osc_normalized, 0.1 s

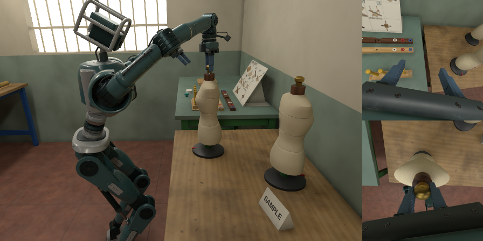R 508 -142 443, 1 -1 -100, 2 -100 1, 33. L 515 289 410, 61 -36 -71, -50 -87 1, 76. Base. Camera 92 -1274 651, 22 90 -37, 97 -24 -2

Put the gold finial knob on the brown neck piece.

[-0.001, -0.002, 0.003, 0.008, -0.001, -0.283, 1.00, 0.000, 0.000, 0.000, 0.000, 0.000, 0.000, -0.38, 0.000, 0.000, 0.000]
